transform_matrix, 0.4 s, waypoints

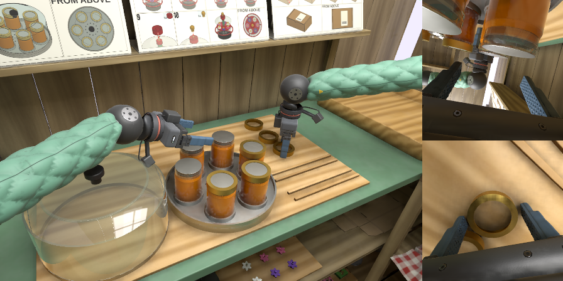R 792 -265 26, 0 0 -100, -76 65 0, 83. L 788 56 165, 9 -92 -37, 99 10 0, 92. Base. Camera 191 332 559, 74 -39 -54, -45 -89 3
right matrix: -0.646 -0.763 -0.001 0.792 -0.763 0.646 -0.004 -0.265 0.003 -0.002 -1.000 0.026; gripper: 0.083
left matrix: -0.041 0.995 0.093 0.788 0.371 0.102 -0.923 0.056 -0.928 -0.003 -0.374 0.165; gripper: 0.092
base: 0.000 0.000 0.000

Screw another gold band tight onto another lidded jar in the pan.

right matrix: -0.647 -0.763 0.002 0.792 -0.763 0.647 -0.002 -0.265 0.000 -0.003 -1.000 0.024; gripper: 0.058
left matrix: -0.041 0.995 0.094 0.787 0.371 0.102 -0.923 0.057 -0.928 -0.003 -0.373 0.165
base: 0.000 0.000 0.001
